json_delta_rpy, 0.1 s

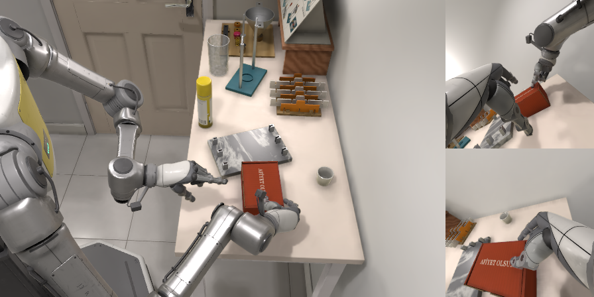R 658 -251 80, 23 82 -52, 88 -41 -26, 28, tips 13 19 135, 17 79 136, 7 47 78, -11 44 70. L 480 -167 114, 64 -20 -74, -71 23 -67, 73, tips 9 10 133, 16 -112 134, 7 -47 80, -11 -43 71. Base. Camera 262 -780 1011, 27 61 -74, 92 -39 0

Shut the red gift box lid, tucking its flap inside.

{"right": {"position": {"x": -0.6, "y": -4.2, "z": 9.0}, "grip": 0.62, "thumb": {"thumb_x": -1.3, "thumb_y": -8.8, "thumb_z": -1.4}, "index": {"index_x": 0.4, "index_y": 8.0, "index_z": -1.0}}, "left": {"position": {"x": -2.2, "y": 3.2, "z": 4.5}}}
